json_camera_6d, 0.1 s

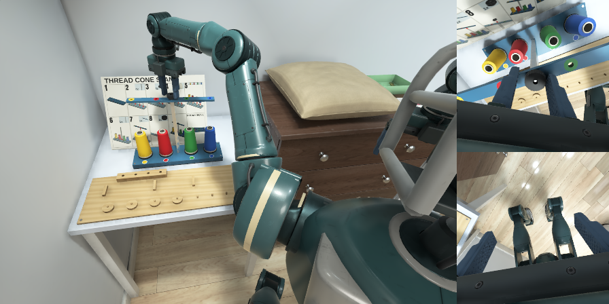R 431 14 545, -4 75 66, 87 36 -35, 110. L -200 -204 771, -4 75 66, 90 31 -30, 38. Base. Camera 1417, 4 -75 -66
{"right": {"position": [0.431, 0.014, 0.545], "rotation": [0.496, -0.559, 0.664, 0.867, 0.356, -0.348], "gripper": 0.110}, "left": {"position": [-0.200, -0.204, 0.771], "rotation": [0.430, -0.583, 0.689, 0.902, 0.315, -0.296], "gripper": 0.038}, "base": [0.000, 0.000, 0.000]}

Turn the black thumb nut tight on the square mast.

{"right": {"position": [0.431, 0.014, 0.546], "rotation": [0.496, -0.559, 0.665, 0.867, 0.356, -0.348], "gripper": 0.110}, "left": {"position": [-0.200, -0.204, 0.771], "rotation": [-0.097, -0.662, 0.744, 0.994, -0.032, 0.101], "gripper": 0.038}, "base": [0.000, 0.000, 0.000]}
